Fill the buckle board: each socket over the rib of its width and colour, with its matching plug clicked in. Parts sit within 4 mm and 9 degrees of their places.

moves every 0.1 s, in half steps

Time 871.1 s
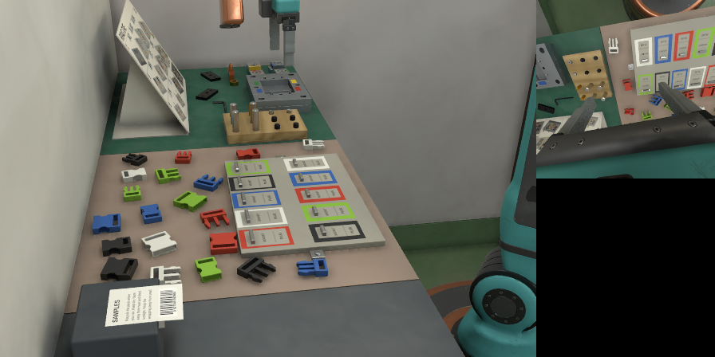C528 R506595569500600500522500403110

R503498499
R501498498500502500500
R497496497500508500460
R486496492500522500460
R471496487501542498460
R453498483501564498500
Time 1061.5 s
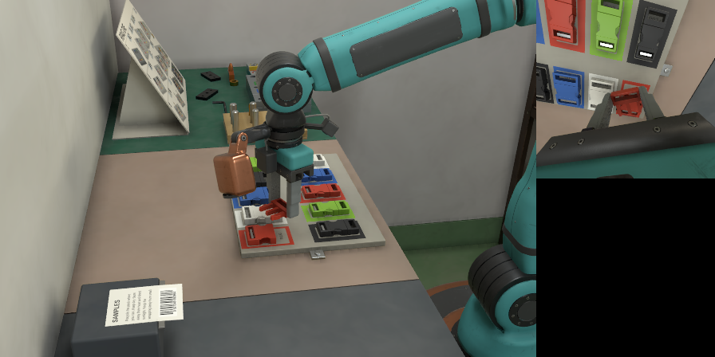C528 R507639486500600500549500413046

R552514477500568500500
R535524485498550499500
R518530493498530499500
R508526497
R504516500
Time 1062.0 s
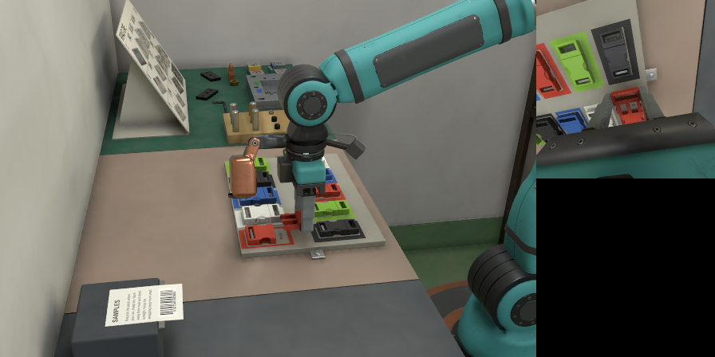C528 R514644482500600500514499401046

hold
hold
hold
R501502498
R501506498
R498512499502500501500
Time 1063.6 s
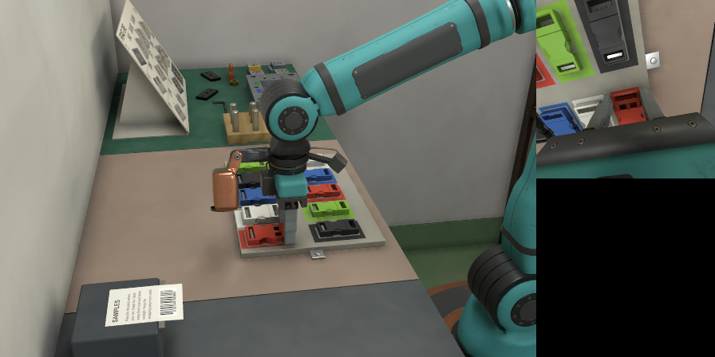C528 R506649481500600500514500401046

R476498496
R483498499
R492498499
R500500500
R506500501
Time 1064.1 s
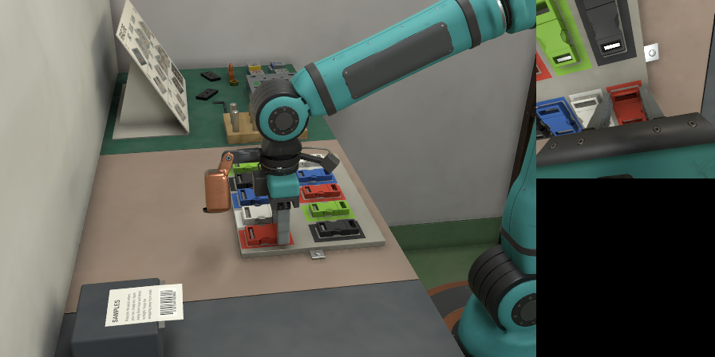C528 R504649481501600500514500401046

R508500501
R510498502
hold
hold
R502498501
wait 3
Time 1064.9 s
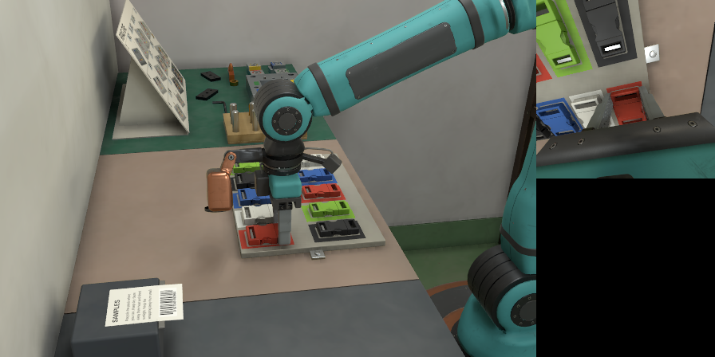C528 R505649481500600500514500401046

hold
R502498501
hold
hold
R502498501500500500511
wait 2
R503492499
R504484500
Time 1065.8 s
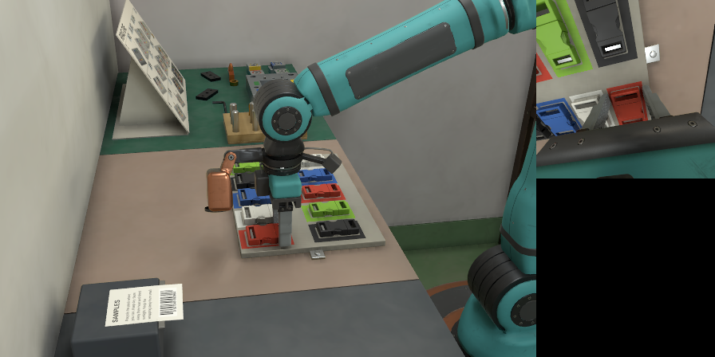C528 R505649481500600500514500401057

R509460500
R511432500500500500513
R519406502
R527392503
R537388505
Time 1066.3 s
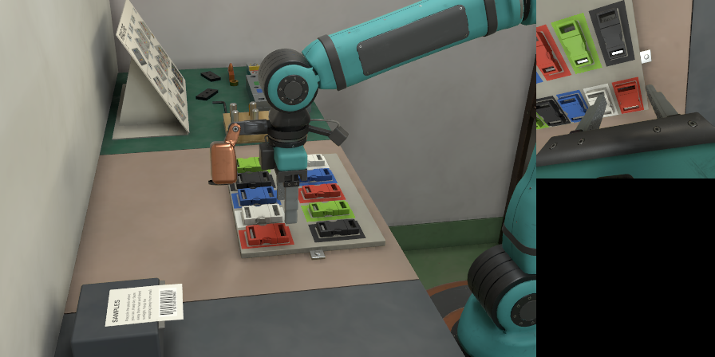C528 R508634481500600500514500401070

R541390505
R540404504
R531426503
R519452502
hold
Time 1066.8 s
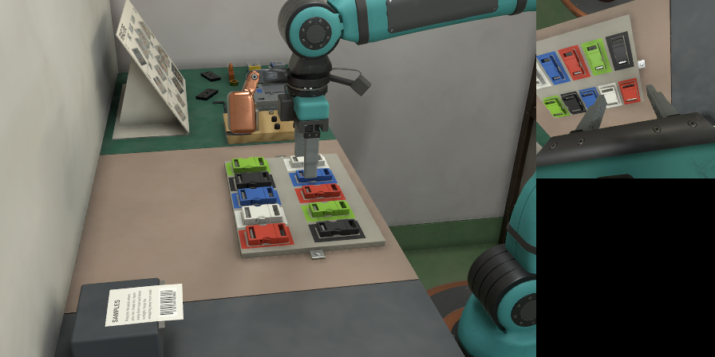C528 R515615482500600500514500401070

R504490502
hold
hold
hold
hold
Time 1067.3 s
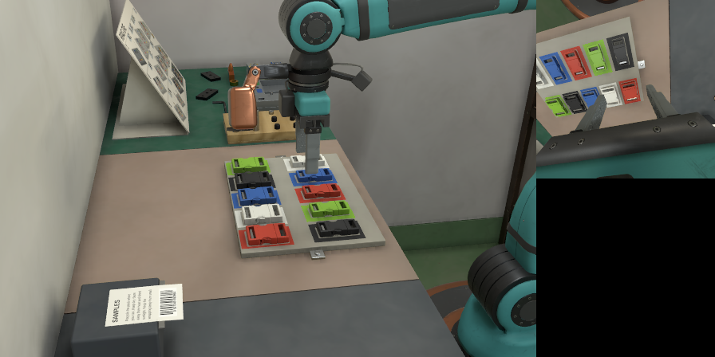C528 R515614482500600500514500401070

hold
hold
hold
hold
hold
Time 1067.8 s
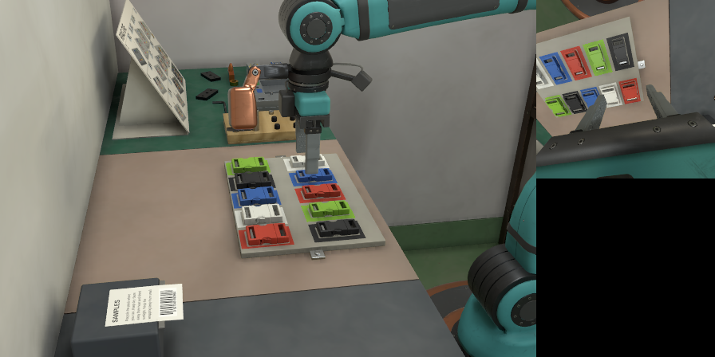C528 R515614482500600500514500401070

done
